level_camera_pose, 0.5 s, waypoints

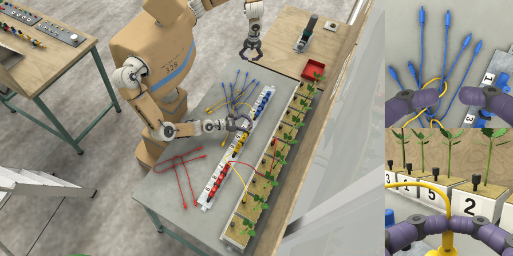R 316 1148 741, 99 1 12, 12 -1 -99, 0, tips 0 -8 130, 0 7 131. L 325 1049 1090, 6 100 -3, 98 -7 -18, 18, tips 0 17 130, 0 -17 131. Base. Camera 2083, 0 85 52, 100 0 0
R579787435599501512512499401000t500500500i500500500 L581762523506600497598493482018t500500500i500500500 B500500500

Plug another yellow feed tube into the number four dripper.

R578791435599502512512499401000t500521482i500468470
